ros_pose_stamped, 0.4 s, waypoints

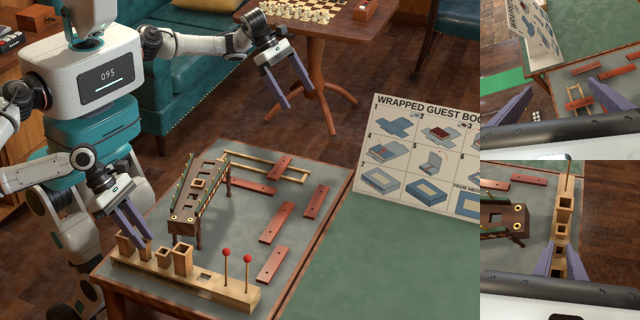R 521 -239 104, 55 14 -82, 25 -97 0, 27. L 534 391 251, 61 5 -79, 9 -100 0, 128. Base. Camera 1513 -1022 1196, -54 63 -57, 76 64 -1
right_pose: {position: {x: 0.5214, y: -0.2391, z: 0.1041}, orientation: {x: -0.946, y: -0.119, z: -0.298, w: 0.039}}
right_gripper: {position: 0.0267}
left_pose: {position: {x: 0.5337, y: 0.3908, z: 0.2505}, orientation: {x: -0.945, y: -0.041, z: -0.325, w: 0.014}}
left_gripper: {position: 0.1280}
base: {forward: 0.0000, left: 0.0000, turn_left: 0.000}

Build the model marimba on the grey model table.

right_pose: {position: {x: 0.5234, y: -0.2088, z: 0.2031}, orientation: {x: -0.944, y: -0.138, z: -0.297, w: 0.045}}
right_gripper: {position: 0.0186}
left_pose: {position: {x: 0.5337, y: 0.3908, z: 0.2505}, orientation: {x: -0.945, y: -0.041, z: -0.324, w: 0.014}}
